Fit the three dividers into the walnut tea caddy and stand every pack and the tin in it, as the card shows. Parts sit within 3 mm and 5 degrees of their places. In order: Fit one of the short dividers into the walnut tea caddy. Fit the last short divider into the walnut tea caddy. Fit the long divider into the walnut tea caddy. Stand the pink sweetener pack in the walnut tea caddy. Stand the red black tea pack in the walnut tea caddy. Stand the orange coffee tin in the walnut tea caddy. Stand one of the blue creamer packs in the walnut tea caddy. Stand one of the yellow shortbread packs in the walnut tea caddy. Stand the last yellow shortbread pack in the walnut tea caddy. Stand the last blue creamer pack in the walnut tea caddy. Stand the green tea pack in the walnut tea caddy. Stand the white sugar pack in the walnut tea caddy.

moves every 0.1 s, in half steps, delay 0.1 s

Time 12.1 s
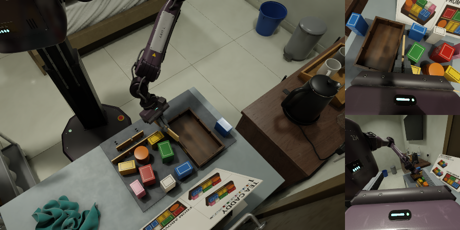C561 R376631347592507537536511408110e253601374 L501718355549577460437500422004e506615435

L539500502500456500500
L537498502502456502500
L537498502502456502500
L537500502502456500500
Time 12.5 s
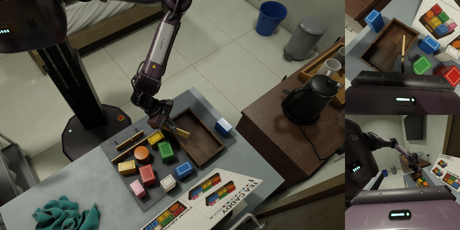C561 R376631347592507537536511408110e253601374 L510718355559578478466499406004e506620424

L537500502500456500500e486520444
L539500502500456502500
L541500500500456502500
L539502502500458500500
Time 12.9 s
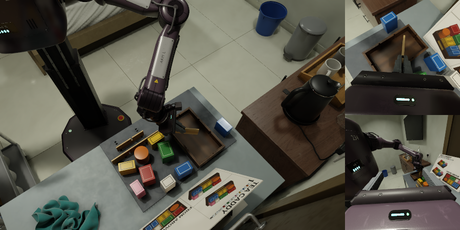C561 R376631347592507537536511408110e253601374 L519718354563578499499499400004e503624413

L539504502500458500500
L541508500500458500500
L543514499500458500500
L541522500500458500500
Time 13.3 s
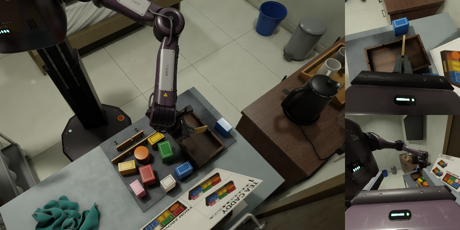C561 R376631347592507537536511408110e253600374 L528720354559578519531500405004e499628404

L533530499500462500500
L527534500498468500500
L517532503498480500500
L509524502500490500500
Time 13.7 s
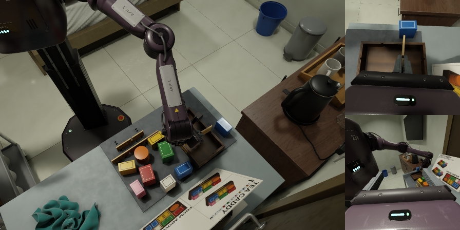C561 R376631347593507537536511408110e253600374 L536726354551579536557500418004e491634392

L503512503
L499504504
hold
hold
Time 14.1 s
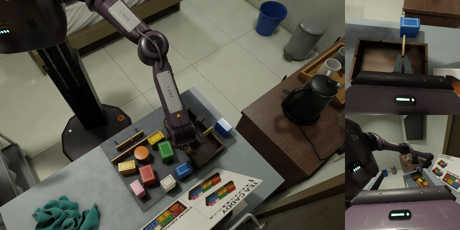C561 R376631347592507537537511408110e253600374 L537730354549579538561500421004e487636388

L500498502
hold
hold
L498500502
L498502502498500500500
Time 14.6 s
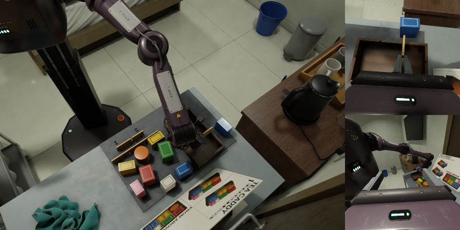C561 R376631347592507537537511408110e253600374 L537730354549579538561500421004e487636388

L498504502
L499506504
L499506504
L498506502
